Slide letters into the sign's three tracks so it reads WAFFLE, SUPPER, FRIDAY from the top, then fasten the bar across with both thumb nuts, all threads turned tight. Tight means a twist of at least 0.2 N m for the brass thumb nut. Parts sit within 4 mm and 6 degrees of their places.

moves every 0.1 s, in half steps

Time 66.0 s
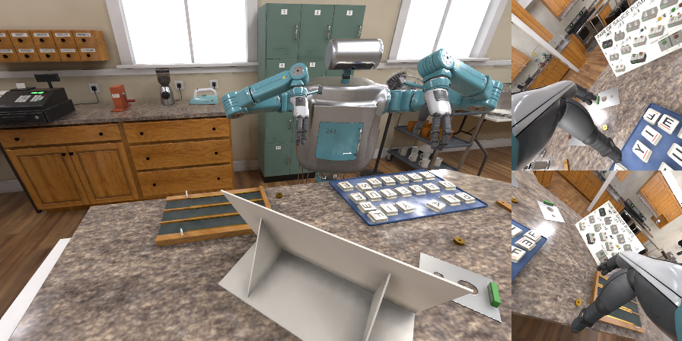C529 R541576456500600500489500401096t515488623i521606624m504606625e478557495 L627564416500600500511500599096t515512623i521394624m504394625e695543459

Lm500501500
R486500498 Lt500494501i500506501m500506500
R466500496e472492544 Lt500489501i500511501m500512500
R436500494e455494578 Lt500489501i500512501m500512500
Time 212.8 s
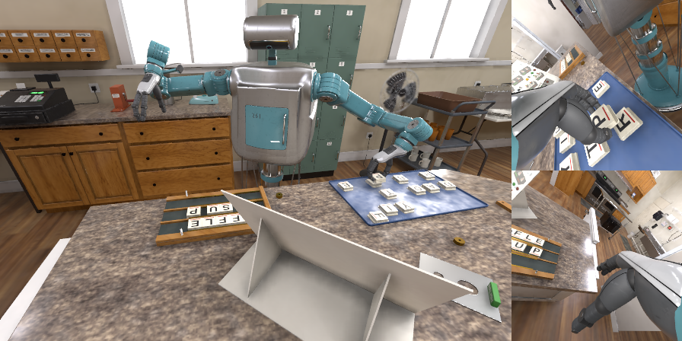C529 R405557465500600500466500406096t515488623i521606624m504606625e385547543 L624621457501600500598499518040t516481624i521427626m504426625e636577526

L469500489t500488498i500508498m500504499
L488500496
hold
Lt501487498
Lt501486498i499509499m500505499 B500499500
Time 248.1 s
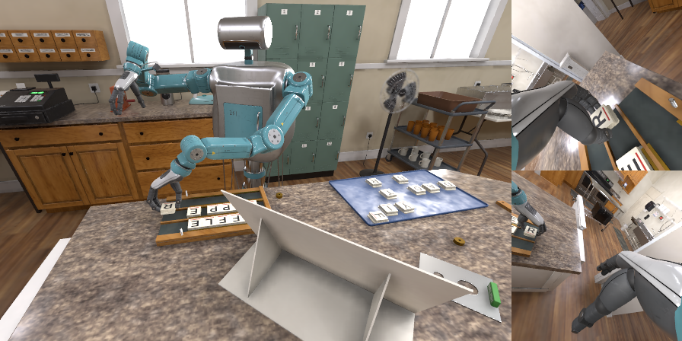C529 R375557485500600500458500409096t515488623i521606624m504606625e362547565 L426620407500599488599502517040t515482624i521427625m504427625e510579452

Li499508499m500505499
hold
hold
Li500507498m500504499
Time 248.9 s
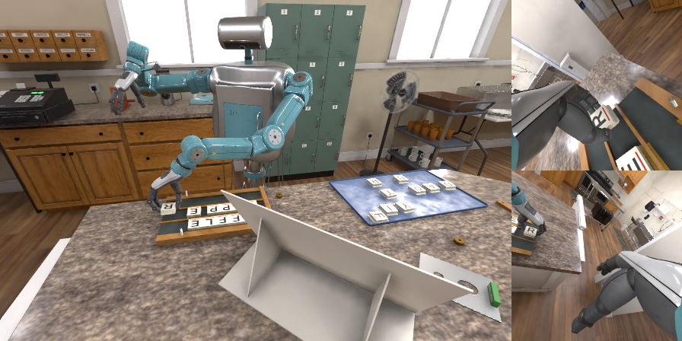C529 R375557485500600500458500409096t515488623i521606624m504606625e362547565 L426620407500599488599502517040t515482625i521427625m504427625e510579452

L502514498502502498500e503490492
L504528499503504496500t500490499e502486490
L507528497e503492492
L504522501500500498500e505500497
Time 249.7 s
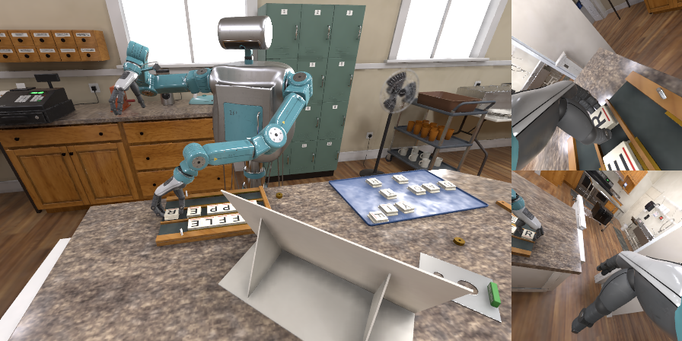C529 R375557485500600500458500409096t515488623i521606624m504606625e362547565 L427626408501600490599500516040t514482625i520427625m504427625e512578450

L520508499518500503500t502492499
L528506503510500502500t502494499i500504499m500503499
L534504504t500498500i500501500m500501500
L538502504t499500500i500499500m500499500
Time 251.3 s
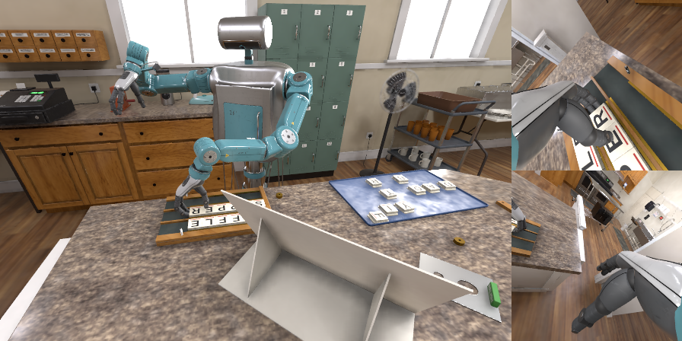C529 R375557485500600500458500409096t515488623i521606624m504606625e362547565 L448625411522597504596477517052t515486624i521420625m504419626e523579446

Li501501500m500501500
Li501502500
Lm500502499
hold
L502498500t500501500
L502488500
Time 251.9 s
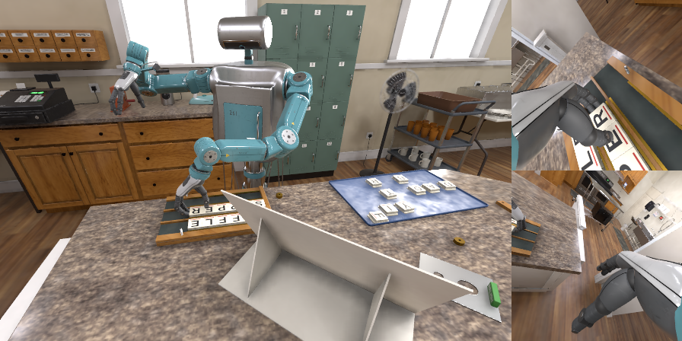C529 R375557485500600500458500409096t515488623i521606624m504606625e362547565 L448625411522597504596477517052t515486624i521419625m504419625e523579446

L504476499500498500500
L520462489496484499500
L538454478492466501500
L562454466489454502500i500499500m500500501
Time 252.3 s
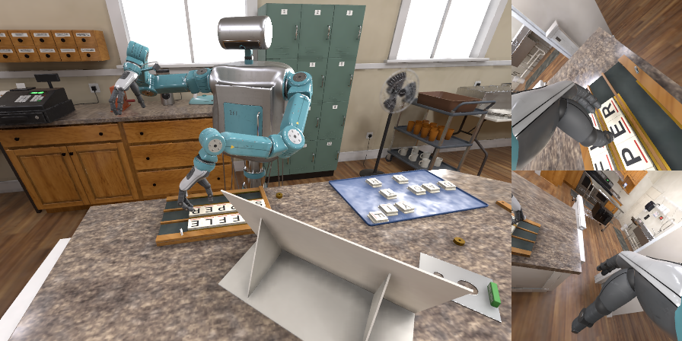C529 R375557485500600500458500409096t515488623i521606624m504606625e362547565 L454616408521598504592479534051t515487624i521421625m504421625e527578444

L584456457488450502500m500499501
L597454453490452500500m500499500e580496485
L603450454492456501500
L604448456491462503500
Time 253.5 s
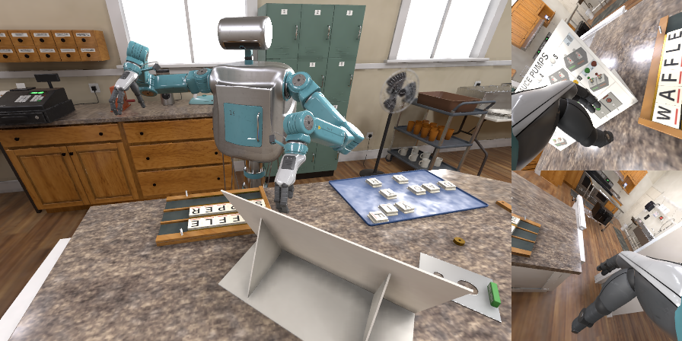C529 R375557485500600500458500409096t515488623i521606624m504606625e362548565 L524602387511599501538495592052t515487624i522420625m504420625e580576449

L619530501495474503500
L620530508495474503500e593464562
L620530512497476504500
L611528516497478504500
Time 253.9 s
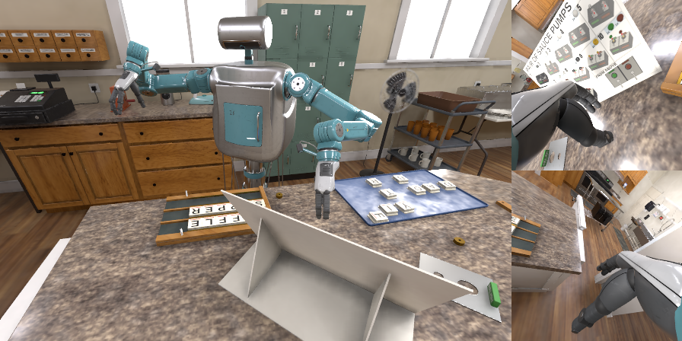C529 R375557485500600500458500409096t515488623i521606624m504606625e362547565 L550608388508600500520498598052t515487624i522420625m504420625e600569462

L600526519497480504500e572406552
L590522519497482504500e558346532
L578520521499484504500e525320508
L571516522499486504500e498346500
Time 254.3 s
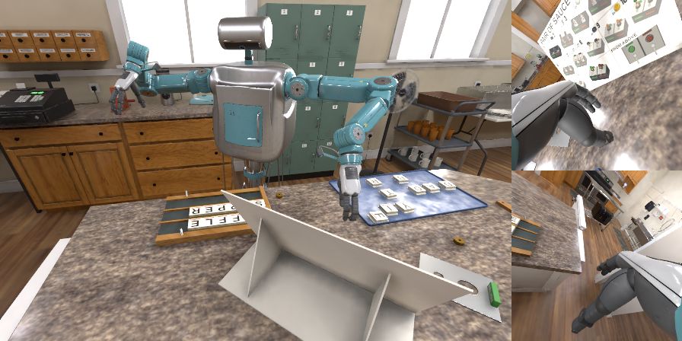C529 R375557485500600500458500409096t515488623i521606624m504606625e362548565 L568613392505600499508500600052t515487624i522420625m504420625e612541469

L579518525499486504500
L598522534497482504500
L610526544497480504500
L612526549499480504500
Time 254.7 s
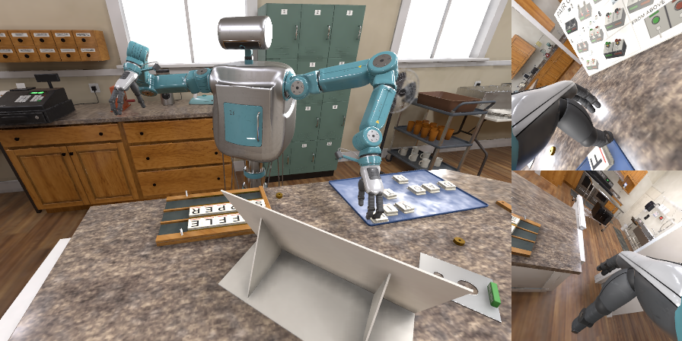C529 R375557485500600500458500409096t515488623i521606624m504606625e362547565 L586617399503600498497502600052t515487624i522420625m504420625e611522473

L602524547499482504500
L579520539499486504500
L548514528502492502500
L522508514
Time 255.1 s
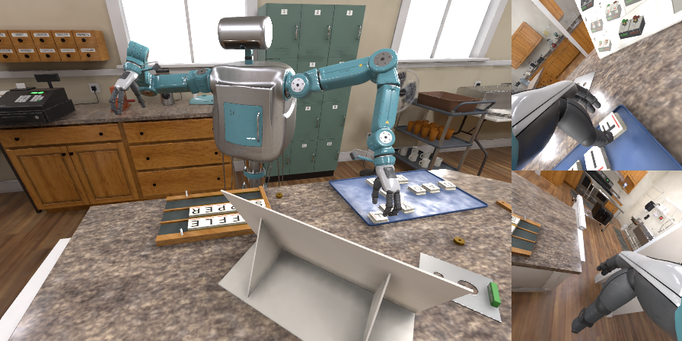C529 R375557485500600500458500409096t515488623i521606624m504606625e362547565 L604621407500600498487502599052t515487624i522420625m504420625e613520479

L506502503500498498500
hold
L500500500500500500500
hold
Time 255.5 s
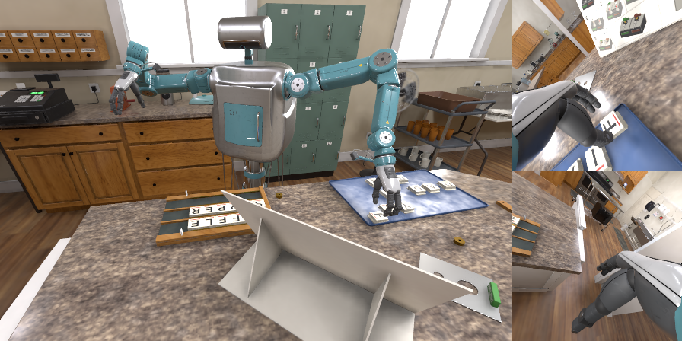C529 R375557485500600500458500409096t515488623i521606624m504606625e362547565 L604621407500600498486502599052t515487624i522420625m504420625e614520479

hold
hold
L500516500
L500530500
L500536498
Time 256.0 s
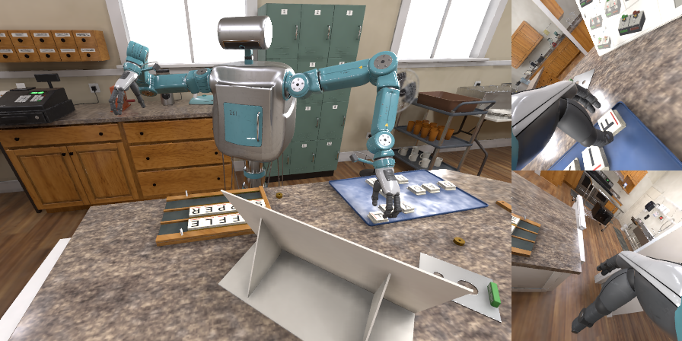C529 R375557485500600500458500409096t515488623i521606624m504606625e362547565 L604624407500600498486502599052t515487624i522420625m504420625e614523479

L500532498t500497500i500503500m500503500
L498524500t500495500i500505500m500505500
L500516500i500505500
Lt500496500i500505500m500505500
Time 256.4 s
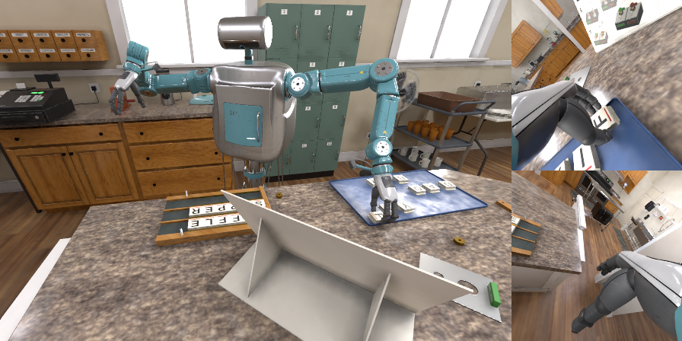C529 R375557485500600500458500409096t515488623i521606624m504606625e362547565 L604630407500600498486502599045t515483624i521424625m504423625e615528478

Lt500499500i500501500m500501500
Lt501487498i499508498m500503499
Lt502474494i499516496m500507498
L500488500t503469491i499520495m500510497
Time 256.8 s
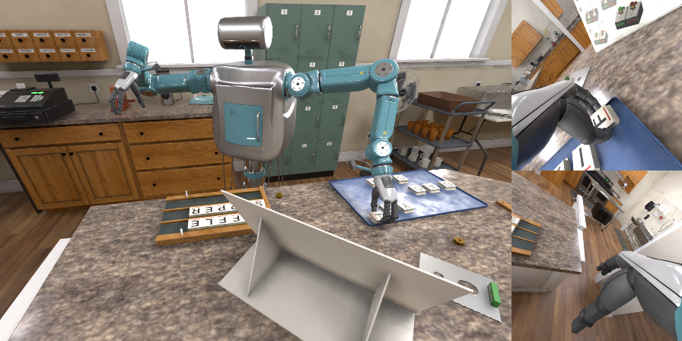C529 R375557485500600500458500409096t515488623i521606624m504606625e362547565 L604630407500600498486502599040t515481624i521426625m504426625e615528478

L498474500t502473493i499518496m501509498
L486462502500504500500t502475493m501509498
L465460504500508500500t502478494i500516496m500508498
L432470505498516500500t501481496i500513498m500507499
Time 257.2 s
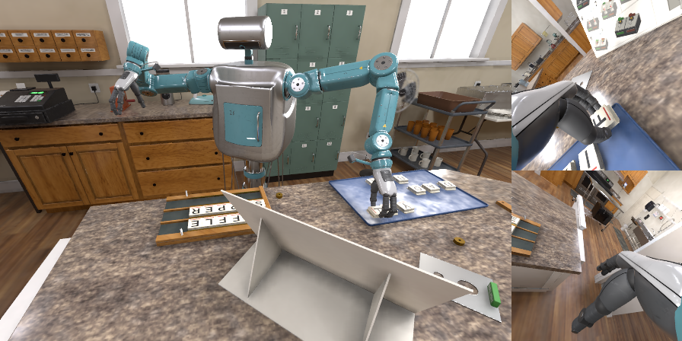C529 R375557485500600500458500409096t515488623i521606624m504606625e362547565 L602624407500600498488502599038t515480624i521427625m504426625e614522479

L400486506498524500500t501484497i500511498m500505499
L381496507498528500500t501486498i500510499
L379498510498530500500t501489498i500508499m500504499
L379496510498530500500t501490498i500507499
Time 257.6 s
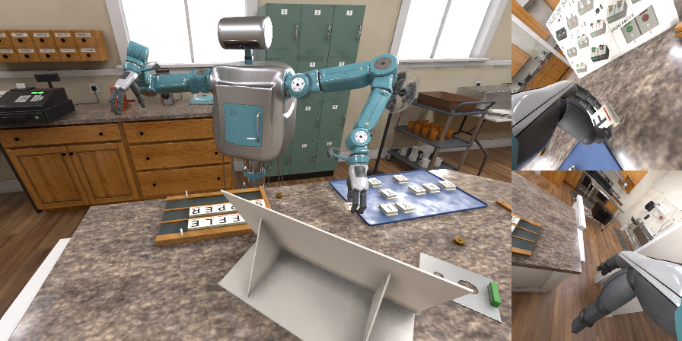C529 R375557485500600500458500409096t515488623i521606624m504606625e362547565 L577621409501600496508504600039t515481624i522427626m504426625e614525477

L379498510498530500500t500492499i499506499m500503500
L377498508500530500500i499505499m500502499
L377498508500530500500m500503499
L377498510498532500500
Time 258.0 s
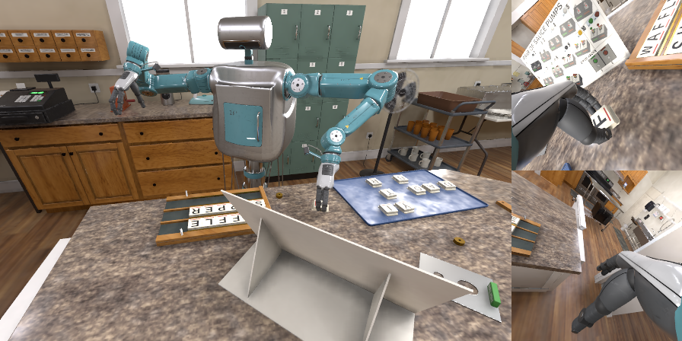C529 R375557485500600500458500409096t515488623i521606624m504606625e362547565 L551621412500600495530504595040t515481624i521427626m504426625e613539471

L377498510496532499500t501490498i500507498
L379496508498530500500t501488498
L379496508498530498500i500507499m500504499
L377498508496530497500t501486498i500509499
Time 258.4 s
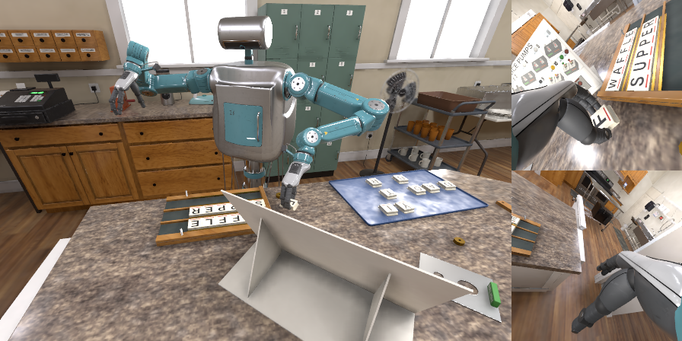C529 R375557485500600500458500409096t515488623i521606624m504606625e362547565 L524620414500600494551505586040t515481624i521427625m504426625e605563464

L377498510496530499500t501484497i500510498m500505499
L377498510498530500500t501485497
L377498508498530498500t501486497i500509498
L379500508498530498500
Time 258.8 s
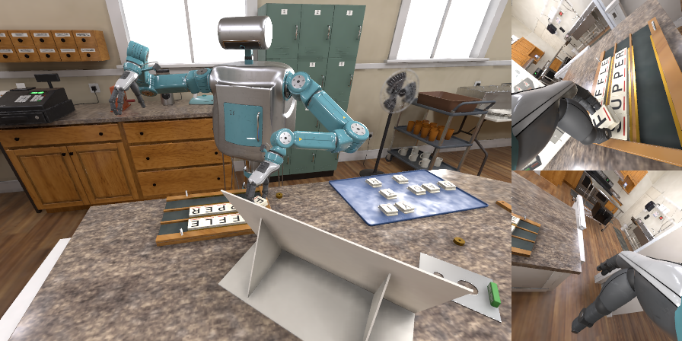C529 R375557485500600500458500409096t515488623i521606624m504606625e362547565 L498620416500600492569506572039t515481624i521427625m504426625e585580455

L379498510498530498500t501487498i499508499m500504499
L379498510496530497500
L377498508496530499500e394510466
L377498508498528500500t501488498e393500472
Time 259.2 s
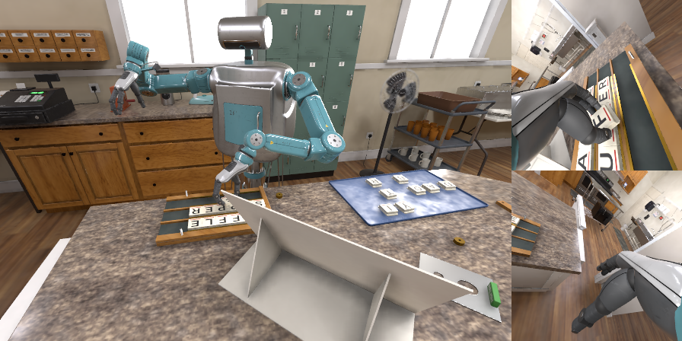C529 R375557485500600500458500409096t515488623i521606624m504606625e362548565 L471620418501600490584505554039t515481624i521427626m504426625e562585447

L379498510498528498500
L379498510498530498500t501489498i500507498
L379498510498530500500i500507499
L379498508498530500500m501503499
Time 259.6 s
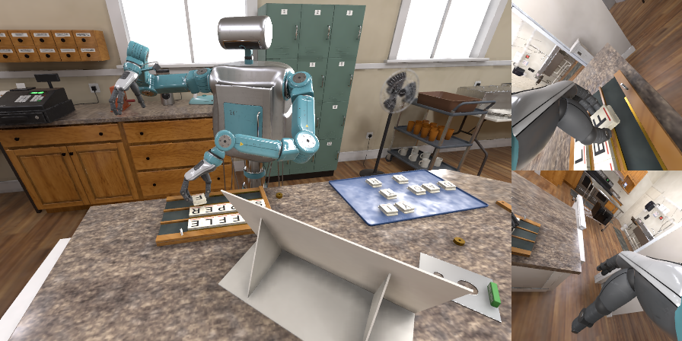C529 R375557485500600500458500409096t515488623i521606624m504606625e362547565 L445619421500599489594503535040t515481624i521427625m504426625e538583444

L383500507496528497500t501488498i500508499m501504499
L406498507496522499500
L436498506498516500500m500504499
L469500501
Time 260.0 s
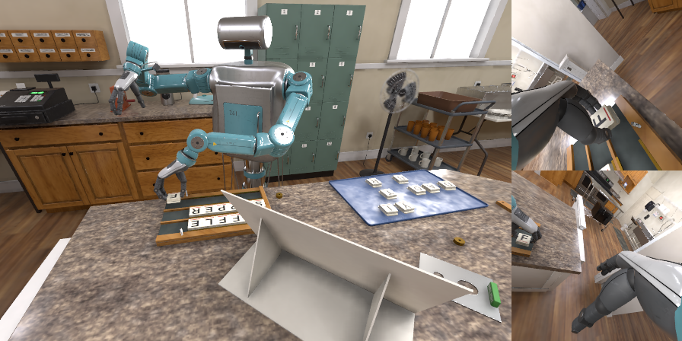C529 R375557485500600500458500409096t515488623i521606624m504606625e362547565 L425619423501599487598502518040t515481624i521427626m504426625e518577447

hold
hold
hold
hold
hold
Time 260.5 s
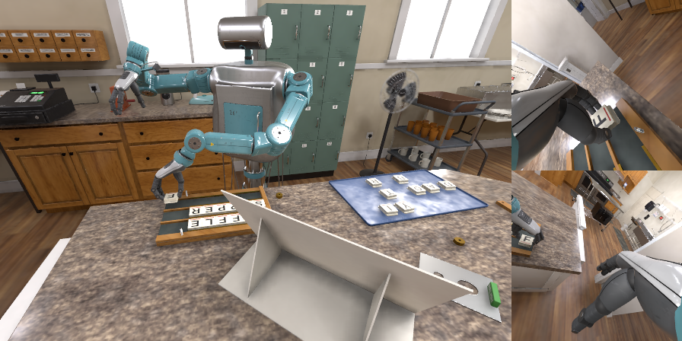C529 R375557485500600500458500409096t515488623i521606624m504606625e362547565 L423619423500599487598502517040t515481624i521427626m504426625e517577447

hold
hold
L500514500502500500500
L502528500
L502530500
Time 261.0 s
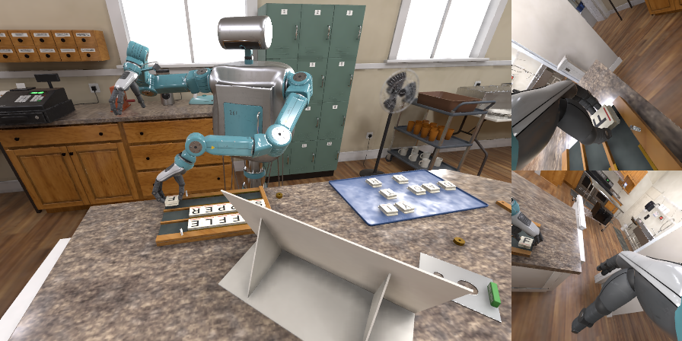C529 R375557485500600500458500409096t515488623i521606624m504606625e362547565 L424622423500599488598502517040t515481624i521427626m504426625e517578448

L502522502
L503514509
L504506513502500502500
L507506505512500504500
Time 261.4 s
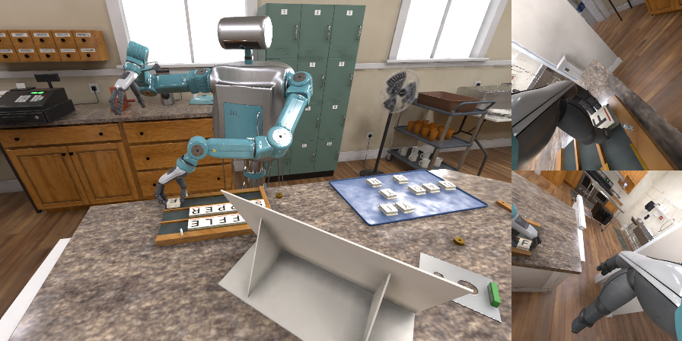C529 R375557485500600500458500409096t515488623i521606624m504606625e362547565 L424625424499599489598503517040t514481624i521427626m504426625e518580449

L512508500522500504500
L520508499518500503500
L528506503510502502500
L534502504t503489498
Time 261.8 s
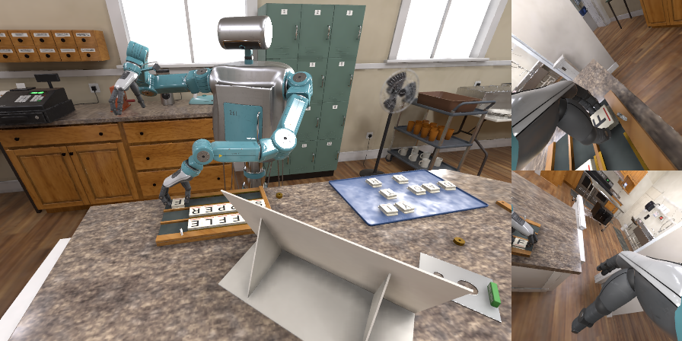C529 R375557485500600500458500409096t515488623i521606624m504606625e362547565 L429627424497600500598503517040t514481624i521427626m504426625e522582448

L538502504t502492499i500506499m500503499
L541502507501500496500t500497500i500502500m500501500
L543504507501498494500t499500500i500499500m500499500e538502490
L539504506t499501500i500499500m500498500
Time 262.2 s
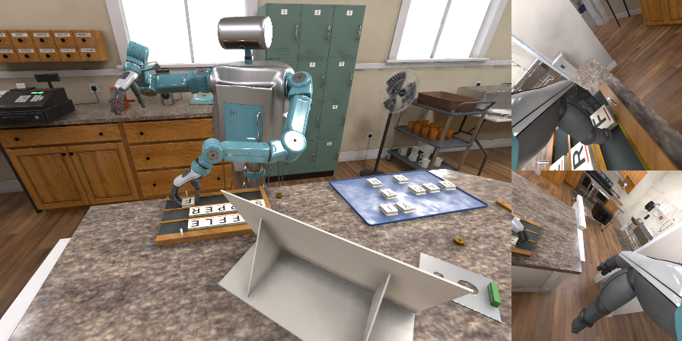C529 R375557485500600500458500409096t515488623i521606624m504606625e362547565 L437627425499600500598501518041t514482624i521426626m504425625e530583446

L534502506500500498500t499502500i500498500m500498500
L526500504t500502500i500498500m500498500
L516498503t500504500i500496500m500496500
L508498501t500503500i500496500m500497500
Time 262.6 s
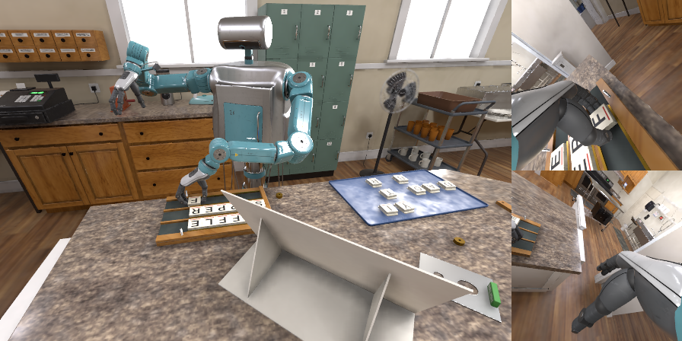C529 R375557485500600500458500409096t515488623i521606624m504606625e362547565 L443627426500600500598500518049t514485624i521422626m504421625e536584445

hold
Lt501500500i500499500
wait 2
L498498500e492516513
Le483534528
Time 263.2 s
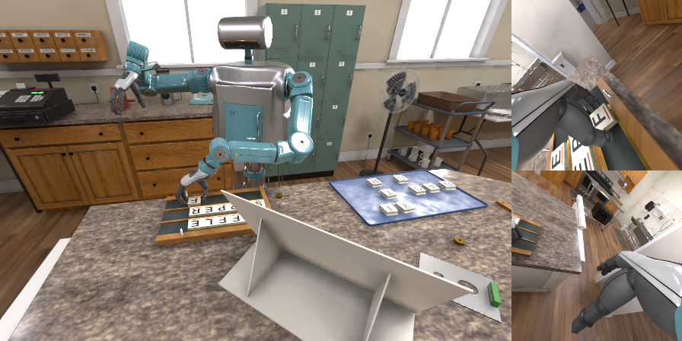C529 R375557485500600500458500409096t515488623i521606624m504606625e362547565 L443627426500600500598500518050t515486624i521420626m504421625e536585446

Le480542535
Le478540537
Le475536539
Le473532538
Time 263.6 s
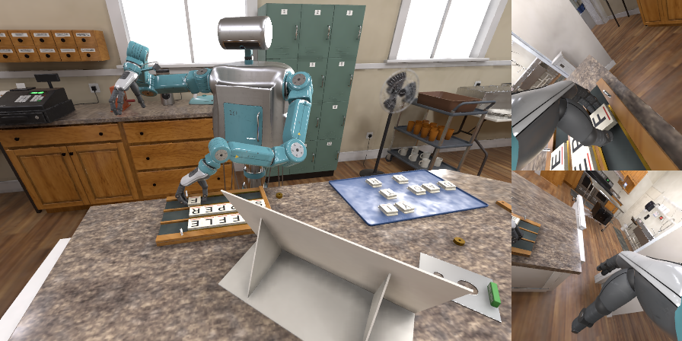C529 R375557485500600500458500409096t515488623i521606624m504606625e362548565 L443627426500600500598500517050t515486624i521420626m504421625e532594454

hold
hold
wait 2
L500500500
L500498500t500501500m500499500
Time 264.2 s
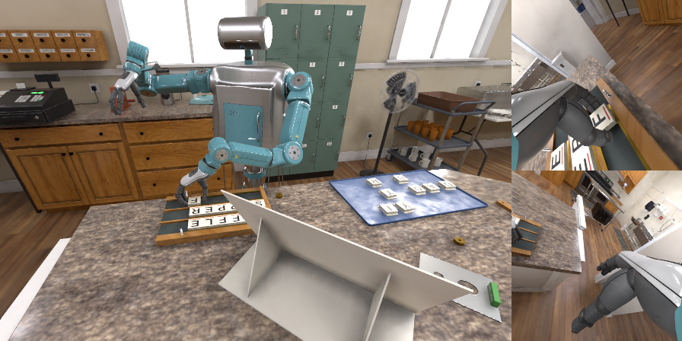C529 R375557485500600500458500409096t515488623i521606624m504606625e362548565 L443627426500600500598500518050t515486624i521420626m504421625e530596457

L500488500
L504474501
L519466505
L543466509
